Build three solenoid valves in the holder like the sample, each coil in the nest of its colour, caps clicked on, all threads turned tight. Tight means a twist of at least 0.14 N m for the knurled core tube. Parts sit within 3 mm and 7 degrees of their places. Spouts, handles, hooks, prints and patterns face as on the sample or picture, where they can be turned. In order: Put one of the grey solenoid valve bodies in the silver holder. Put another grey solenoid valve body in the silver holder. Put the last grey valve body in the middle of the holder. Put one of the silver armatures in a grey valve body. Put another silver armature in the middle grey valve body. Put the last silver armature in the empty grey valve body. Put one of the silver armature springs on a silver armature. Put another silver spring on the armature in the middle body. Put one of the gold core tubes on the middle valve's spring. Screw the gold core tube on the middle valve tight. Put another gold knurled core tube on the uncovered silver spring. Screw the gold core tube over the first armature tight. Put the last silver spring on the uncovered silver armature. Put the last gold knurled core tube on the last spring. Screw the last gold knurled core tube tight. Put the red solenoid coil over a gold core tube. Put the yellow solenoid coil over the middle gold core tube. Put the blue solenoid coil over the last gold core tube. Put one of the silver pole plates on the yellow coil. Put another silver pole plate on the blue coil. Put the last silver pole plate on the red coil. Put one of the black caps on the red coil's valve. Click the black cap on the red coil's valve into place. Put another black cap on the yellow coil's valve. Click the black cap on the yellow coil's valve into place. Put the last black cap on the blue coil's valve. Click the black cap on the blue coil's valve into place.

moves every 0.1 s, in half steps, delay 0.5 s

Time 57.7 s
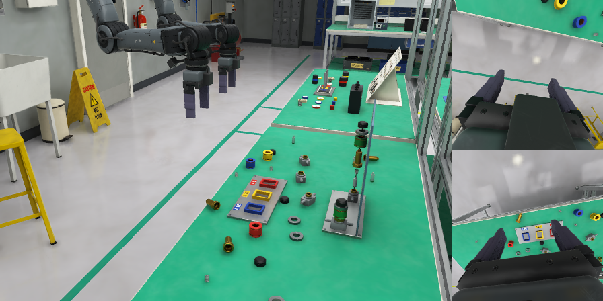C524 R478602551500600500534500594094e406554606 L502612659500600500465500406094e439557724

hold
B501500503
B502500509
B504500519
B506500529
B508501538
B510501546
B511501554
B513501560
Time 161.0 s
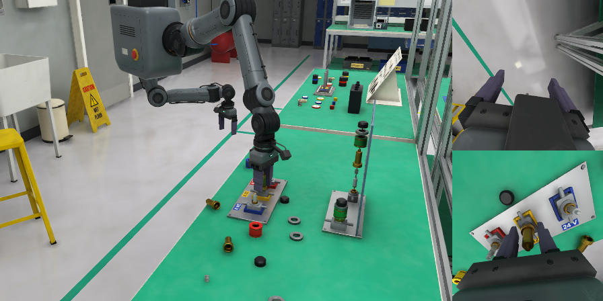C524 R529662543500600500443500418040e508531587 L503700773500600500561500421094e415645755

hold
R500500500501500498460
hold
hold
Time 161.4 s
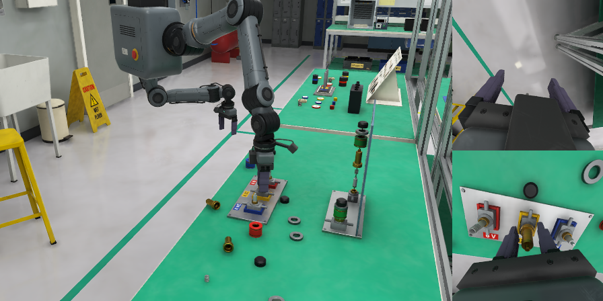C524 R528662543500600500508500400040e514532590 L503700773500600500561500421094e415645755

hold
hold
hold
hold
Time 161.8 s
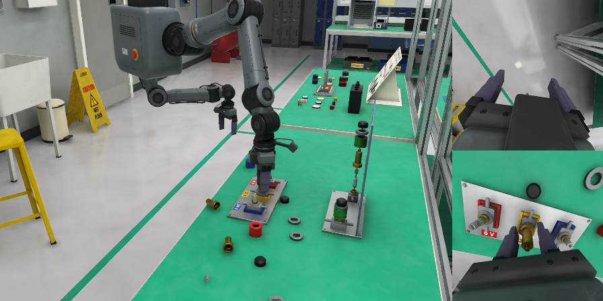C524 R529662543500600500511500401040e514532591 L503700773500600500561500421094e415645755

hold
R500500500500536500500
R500500500500572500500
R500500500500592500500
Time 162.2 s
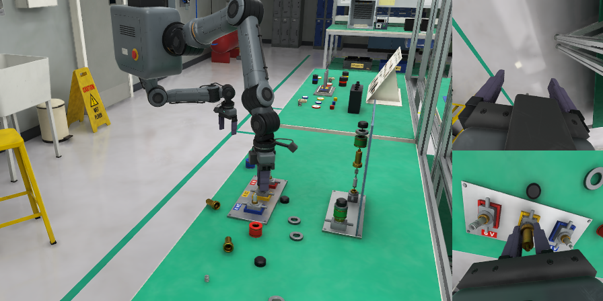C524 R529662543500600500511500401027e514533591 L503700773500600500561500421094e415645755

R500500500500602500500
R500500500500608500500e466494479
R500500500500608500500
R500500500502608501500
R500500500502608501500
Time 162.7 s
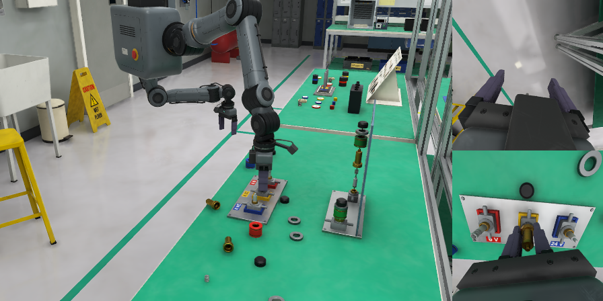C524 R529662543500600500484500401027e512532589 L503700773500600500561500421094e415645755

R500500500500608500500
R502500501500608500500
R502500501500608500500
R502500501500606500500
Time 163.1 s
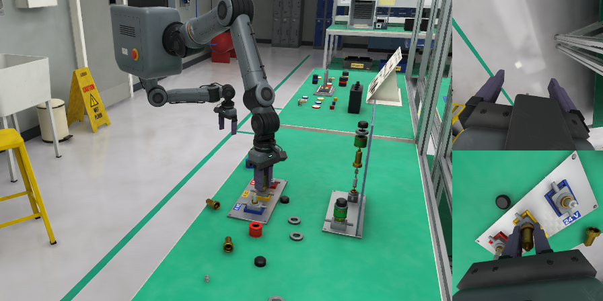C524 R529662543500600500418500443027e506531585 L503700773500600500561500421094e415645755

R502500501501606498500
R502502501501608498500
R502500501500608500500
R502500501500608500500
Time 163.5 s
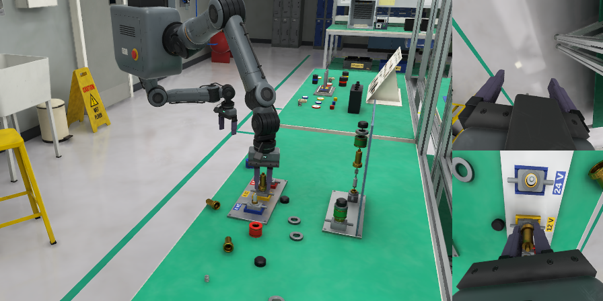C524 R528662543500600500402500521027e499531581 L503700773500600500561500421094e415645755

R502502501500608500500
R503502499500606500500
R503502499498598499500
R503502499499582497510
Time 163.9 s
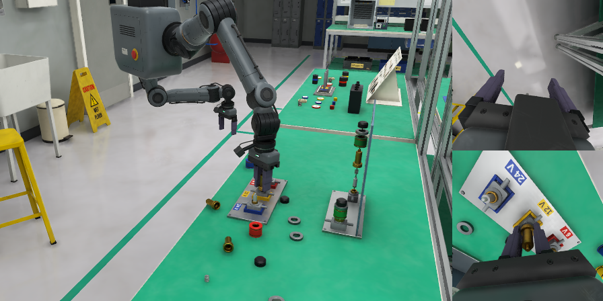C524 R528662543500600500449500586027e492533578 L503700773500600500561500421094e415645755

R503502499501548498509
hold
hold
hold
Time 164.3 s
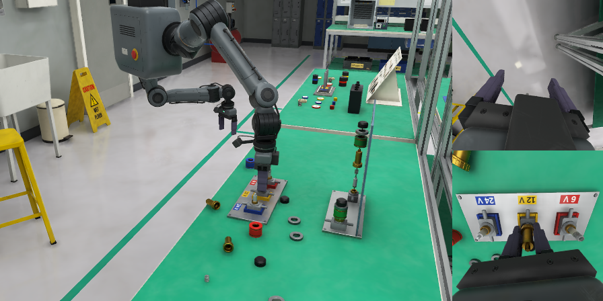C524 R528663543499600500528500596027e485537574 L503700773500600500561500421094e415645755

R500500500
R498498499498494499500
R500500500498472499500
R500500500500446500500
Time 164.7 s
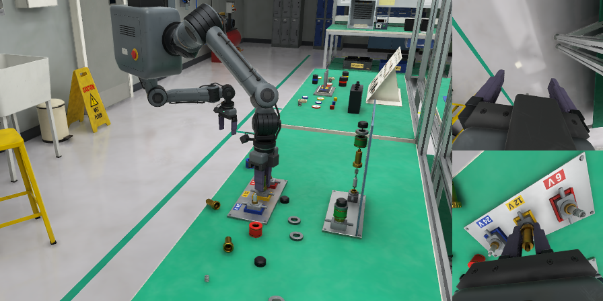C524 R528663543500600501563500578027e482540572 L503700773500600500561500421094e415645755

R500500500500420500500
R500500500500402500500
R500500500500396500500
R500500500500394500500
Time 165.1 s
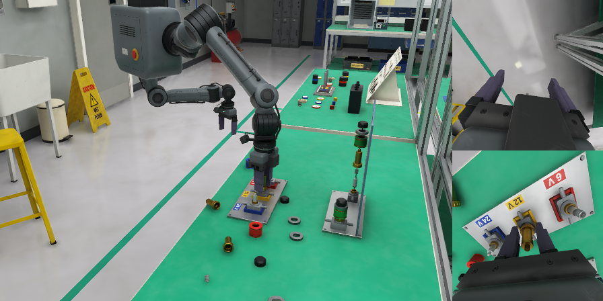C524 R528663543500600500561500579036e482540572 L503700773500600500561500421094e415645755

R500500500500394500500
R500500500500394500500
R500500500500394500500
R500500500500394500500
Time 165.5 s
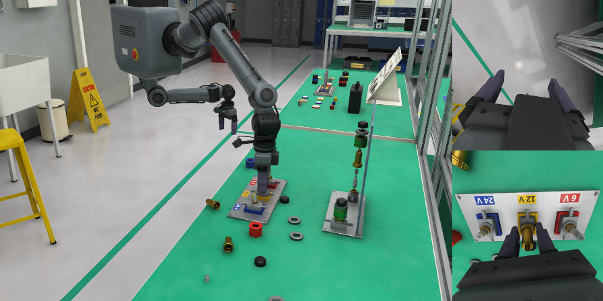C524 R528663543500600500509500600036e486536575 L503700773500600500561500421094e415645755

R500500500500394500500
R500500500500394500500
R500500500500392500500
R500500500500392500500
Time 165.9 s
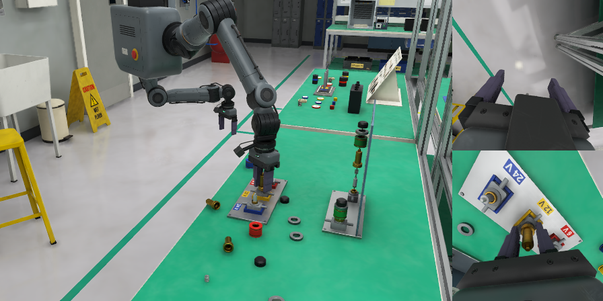C524 R529663543500600500434500575036e493533578 L503700773500600500561500421094e415645755

R500500500500394500500
R500500500501394498500
R500500500501394498500
R500500500500394500500
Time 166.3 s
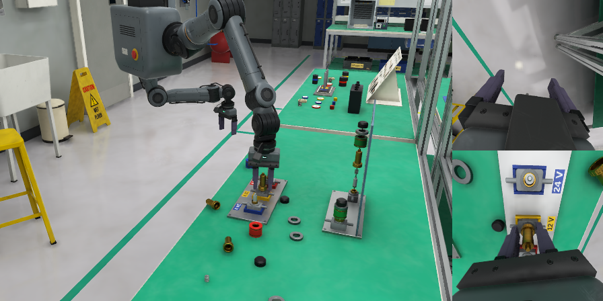C524 R529663543500600500400500504036e500531582 L503700773500600500561500421094e415645755

R500500500500394500500
R500500500500394500500
R500500500500394500500
R500500500500394500500
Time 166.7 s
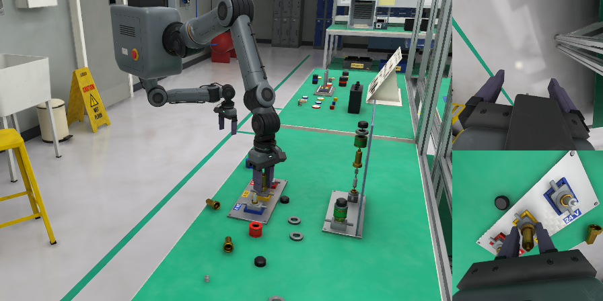C524 R529663543500600500429500430036e507531586 L503700773500600500561500421094e415645755

R500500500501394498500
R500500500501394498500
R500500500500394500500
R500500500500396500500
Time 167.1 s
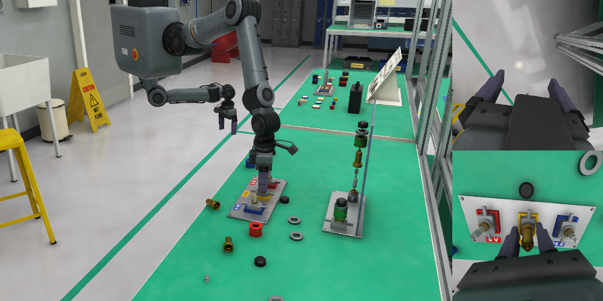C524 R529663543500600500502500400036e513532590 L503700773500600500561500421094e415645755

R502500501500412500500
R500500500500432500500
R500500500500462500500
R500500500500488500500
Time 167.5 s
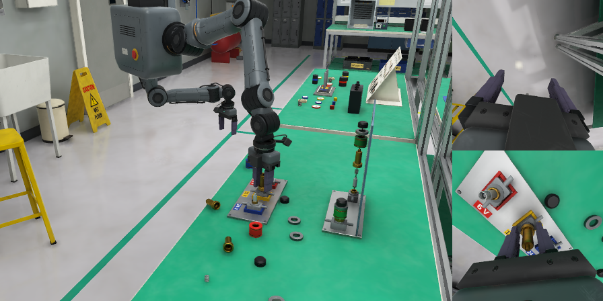C524 R529663543500600500574500432036e519535593 L503700773500600500561500421094e415645755

hold
R500500500500500500464
hold
hold
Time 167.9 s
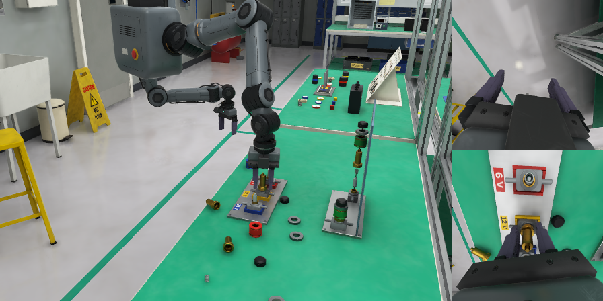C524 R529663543500600500600500492036e522537596 L503700773500600500561500421094e415645755

hold
hold
hold
hold
hold
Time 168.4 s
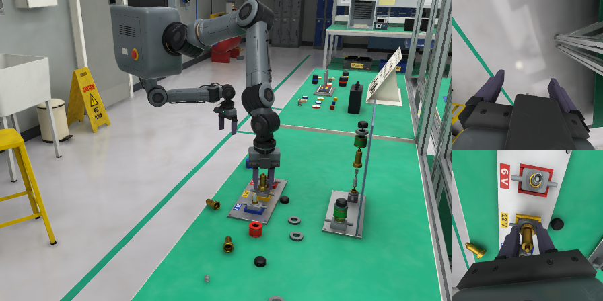C524 R529663543500600500600500498036e523537596 L503700773500600500561500421094e415645755

R500500500500538500500
R500500500500578500500
R501500498500596500500
R501500498500604500500
R501500498500608500500
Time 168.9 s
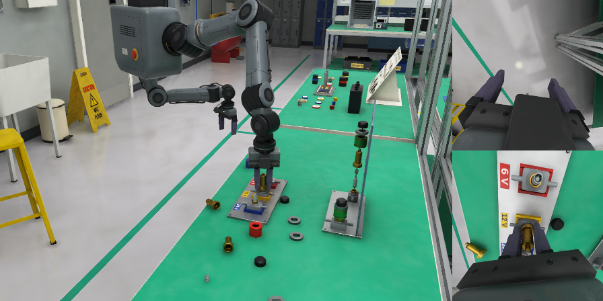C524 R529663543500600500600500498027e523537596 L503700773500600500561500421094e415645755

R500500500500608500500
R500500500500608500500
R500500500498608499500
R500500500498608499500
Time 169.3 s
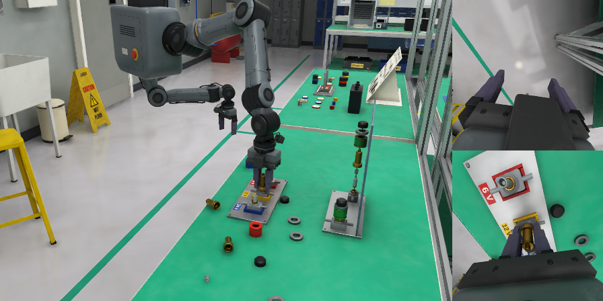C524 R529663543500600500583500444027e520536594 L503700773500600500561500421094e415645755

R500500500501608498500
R500500500501608498500
R500500500500608500500
R500500500500608500500
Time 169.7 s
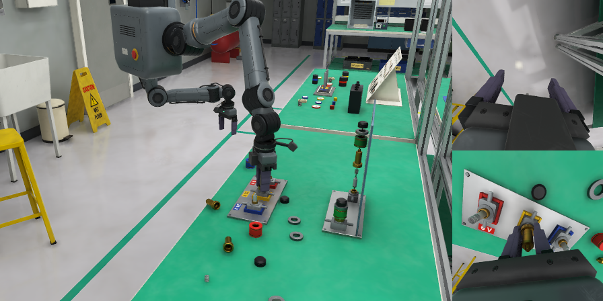C524 R529663543500600500515500401027e515533591 L503700773500600500561500421094e415645755

R500500500500608500500
R502500501500608500500e464502478
R502500501500608500500
R502500501501608498500
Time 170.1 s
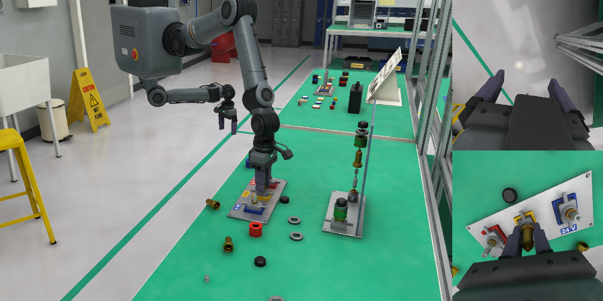C524 R529663543500600500437500422027e509531587 L503700773500600500561500421094e415645755

R500500500501606498500
R500500500500608500500
R502500501500608500500
R502500501500608500500
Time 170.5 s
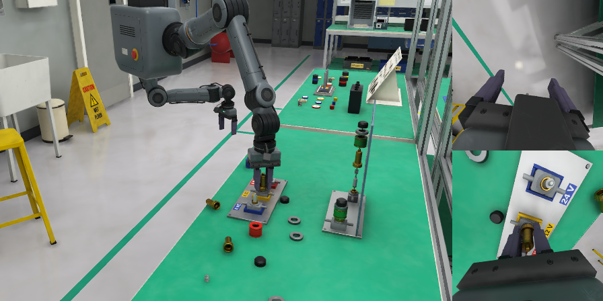C524 R528663543500600500400500493027e502531583 L503700773500600500561500421094e415645755

R502500501500608500500
R503500499500608500500
R503500499501606498500
R503500499499600497500
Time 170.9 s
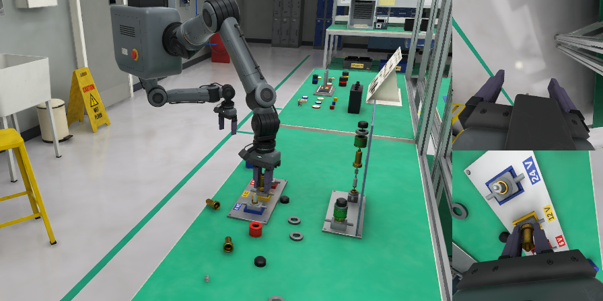C524 R528663543500600500427500568027e495533579 L503700773500600500561500421094e415645755

R503500499498586499510
R503500499500552500509
hold
hold
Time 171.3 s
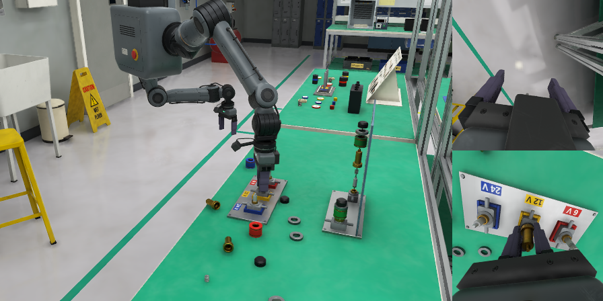C524 R528663543499600500500500600027e488536576 L503700773500600500561500421094e415645755

R500500500500492500500
R499500502500460500500
R499500502500426500500
R500500500500404500500
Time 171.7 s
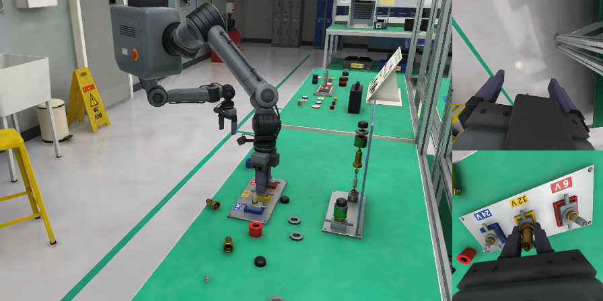C524 R529663543500600500550500587036e483539573 L503700773500600500561500421094e415645755

R501500498500396500500
R498500499500394500500
R500500500500392500500
R500500500500392500500
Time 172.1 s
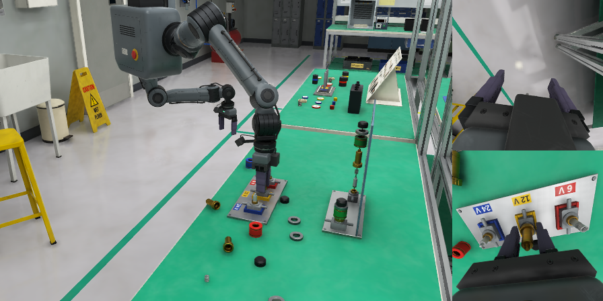C524 R529663543500600500531500595036e484538573 L503700773500600500561500421094e415645755

R500500500500392500500
R500500500500392500500
R500500500500392500500
R500500500500392500500
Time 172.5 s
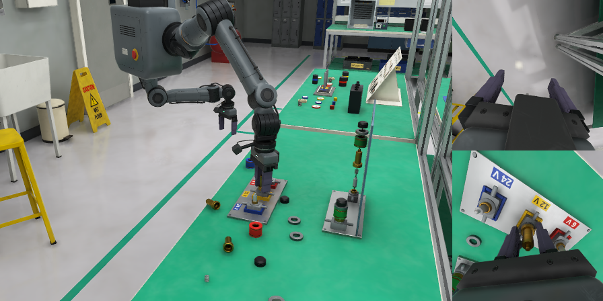C524 R528663543500600500454500589036e491534577 L503700773500600500561500421094e415645755

R500500500500392500500
R500500500500392500500
R500500500500392500500
R500500500500392500500
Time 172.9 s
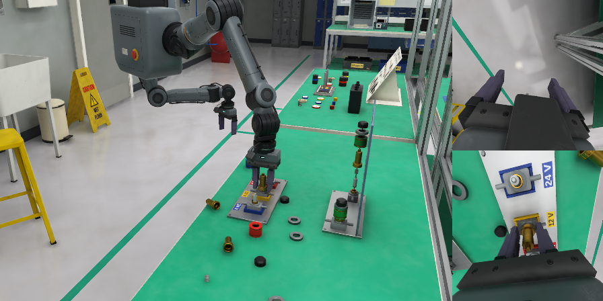C524 R529663543500600500404500526036e498532581 L503700773500600500561500421094e415645755

R500500500500392500500
R500500500500392500500
R500500500500392500500
R502500501502392501500
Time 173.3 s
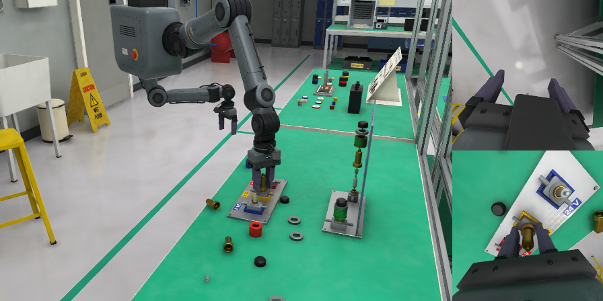C524 R529663543500600500415500447036e505531585 L503700773500600500561500421094e415645755

R500500500500394500500
R500500500500392500500
R500500500500392500500
R500500500500392500500
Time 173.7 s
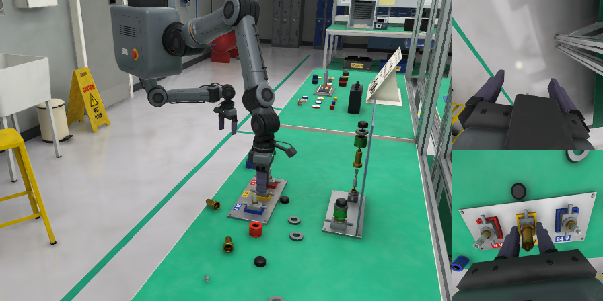C524 R528663543500600499482499402036e511532589 L503700773500600500561500421094e415645755

R500500500500394500500
R500500500502400501500
R500500500500412500500
R500500500500446500500
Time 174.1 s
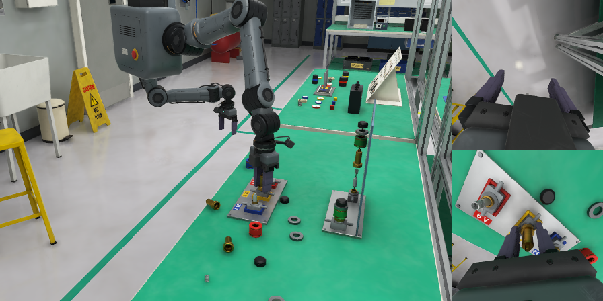C524 R529663543500600500560500420036e517534592 L503700773500600500561500421094e415645755

hold
hold
R500500500500500500464
hold
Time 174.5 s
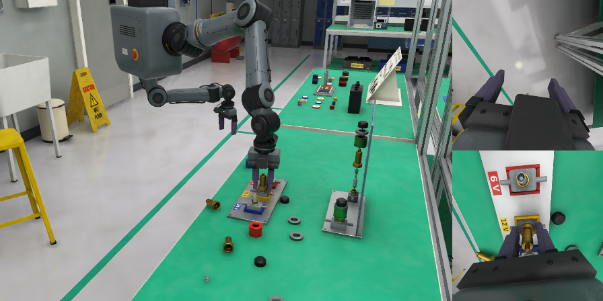C524 R529663543500600500599500485036e522537595 L503700773500600500561500421094e415645755

hold
hold
hold
hold
hold
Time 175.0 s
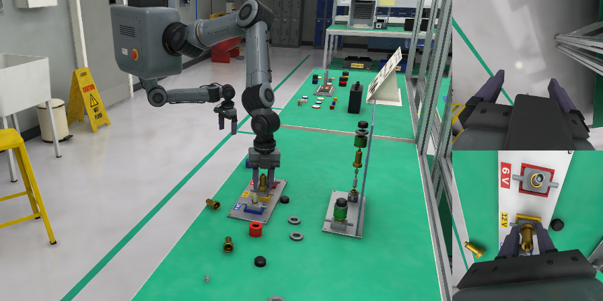C524 R529663543500600500600500500036e523538596 L503700773500600500561500421094e415645755

hold
R500500500500538500500
R500500500500578500500
R501500498500598500500
R501500498501606498500
R500500500500608500500
